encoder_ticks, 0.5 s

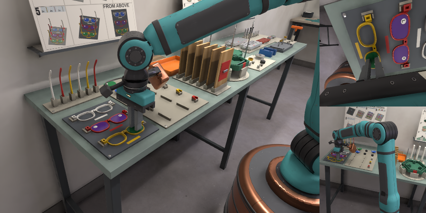R joints -10 13 103 0 64 140, 740 119 787, 0 0 -100, 77 -64 0, 13. Camera 669 658 1173, 0 -86 -51, -100 -4 6
1936,2191,3221,2050,2780,3637,13

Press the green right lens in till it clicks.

1936,2198,3232,2050,2763,3637,13
